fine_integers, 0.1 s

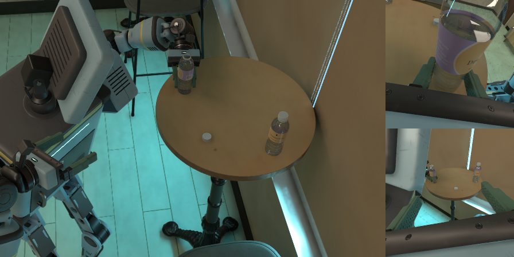R 284 -101 1429, 12 97 -19, 97 -8 21, 110. L 210 474 1138, 59 -71 -38, -77 -64 0, 50. Camera 872 -575 2379, -33 56 -77, 82 57 6
28357,-10113,142853,-13351,-14637,-13351,11000,21047,47428,113833,20646,-9644,13852,5003

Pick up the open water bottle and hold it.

28361,-10131,142853,-13351,-14636,-13352,11000,21057,47405,113840,20647,-9652,13840,4709
